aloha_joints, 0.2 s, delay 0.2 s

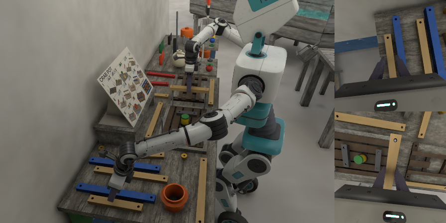R joints 111 14 -101 98 -70 82 66, 404 -4 173, 0 0 -100, 25 -97 0, 31. L joints -56 101 34 51 118 -58 -23, 435 743 78, 33 8 -94, 24 -97 0, 38. Torso joints 313. Base. Camera -17 1189 900, 35 -74 -58, -91 -43 -1
[-0.974, 1.760, 0.587, 0.883, 2.052, -1.017, -0.403, 0.30, 1.943, 0.239, -1.759, 1.703, -1.222, 1.435, 1.155, 0.24, 0.313, 0.000, 0.000, 0.000]

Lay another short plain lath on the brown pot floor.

[-0.974, 1.760, 0.587, 0.882, 2.052, -1.017, -0.403, 0.30, 1.934, 0.241, -1.766, 1.711, -1.233, 1.425, 1.160, 0.13, 0.313, 0.000, 0.000, 0.000]
